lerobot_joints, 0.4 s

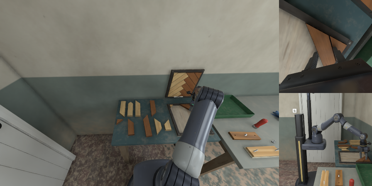R joints 35 67 48 -2 60 -79, 582 -373 40, 7 -8 -99, 70 -71 11, 53. Torso joints 500. Base. Camera 26 149 733, 75 -3 -66, -4 -100 0
{"j1.pos": 35.1, "j2.pos": 66.6, "j3.pos": 47.5, "j4.pos": -1.6, "j5.pos": 59.7, "j6.pos": -79.1, "grip.pos": 48, "t1.pos": 499.6, "forward.pos": 0.0, "left.pos": 0.0, "turn_left.pos": 0.0}

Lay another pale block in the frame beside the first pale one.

{"j1.pos": 35.1, "j2.pos": 66.3, "j3.pos": 47.2, "j4.pos": -1.6, "j5.pos": 60.5, "j6.pos": -79.1, "grip.pos": 54, "t1.pos": 499.6, "forward.pos": -0.1, "left.pos": 0.0, "turn_left.pos": 0.0}
